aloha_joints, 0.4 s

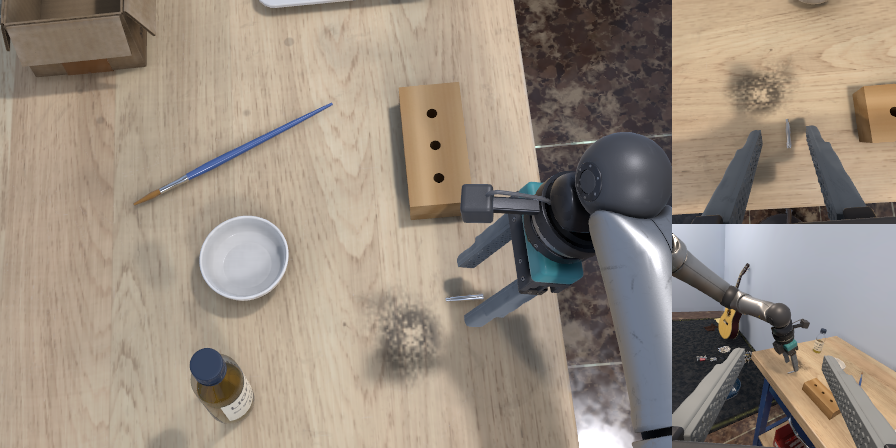R joints 45 32 -18 89 -60 88 -62, 413 -52 308, -15 97 -17, 98 17 10, 80. L joints 28 51 -36 111 -149 97 81, 426 319 42, 31 32 -89, 72 -70 0, 45. Torso joints 213. Camera 237 608 1004, 31 -24 -92, -75 -66 -8
[0.495, 0.895, -0.631, 1.934, -2.596, 1.690, 1.412, 0.56, 0.785, 0.564, -0.312, 1.560, -1.042, 1.536, -1.074, 1.00, 0.213]

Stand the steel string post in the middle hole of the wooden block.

[0.490, 0.888, -0.630, 1.927, -2.592, 1.683, 1.412, 0.40, 0.784, 0.564, -0.312, 1.561, -1.042, 1.536, -1.074, 1.00, 0.213]
